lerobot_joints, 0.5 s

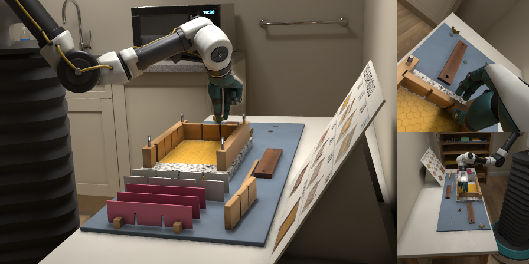R joints 27 8 84 41 -89 -54, 532 -185 99, 1 4 -100, 51 86 3, 20, tips 15 29 124, 24 65 125, 6 64 125, -10 40 63, -22 40 55. Torso joints 454. Base. Camera 165 -1451 387, 23 94 -24, 97 -24 -4
{"j1.pos": 26.6, "j2.pos": 7.9, "j3.pos": 83.6, "j4.pos": 40.8, "j5.pos": -89.0, "j6.pos": -54.1, "grip.pos": 21, "thumb_x.pos": 14.6, "thumb_y.pos": 29.3, "thumb_z.pos": 124.0, "index_x.pos": 23.7, "index_y.pos": 64.7, "index_z.pos": 124.9, "middle_x.pos": 5.9, "middle_y.pos": 64.5, "middle_z.pos": 125.0, "ring_x.pos": -10.3, "ring_y.pos": 40.3, "ring_z.pos": 63.1, "little_x.pos": -21.7, "little_y.pos": 40.4, "little_z.pos": 55.2, "t1.pos": 453.9, "forward.pos": 0.0, "left.pos": 0.0, "turn_left.pos": 0.0}

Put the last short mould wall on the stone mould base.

{"j1.pos": 20.1, "j2.pos": 19.4, "j3.pos": 95.8, "j4.pos": 43.4, "j5.pos": -84.4, "j6.pos": -34.2, "grip.pos": 27, "thumb_x.pos": 14.6, "thumb_y.pos": 26.8, "thumb_z.pos": 124.0, "index_x.pos": 23.7, "index_y.pos": 67.2, "index_z.pos": 124.9, "middle_x.pos": 5.8, "middle_y.pos": 67.6, "middle_z.pos": 125.0, "ring_x.pos": -10.3, "ring_y.pos": 40.4, "ring_z.pos": 65.8, "little_x.pos": -21.2, "little_y.pos": 38.5, "little_z.pos": 59.4, "t1.pos": 453.9, "forward.pos": 0.0, "left.pos": 0.0, "turn_left.pos": 0.0}
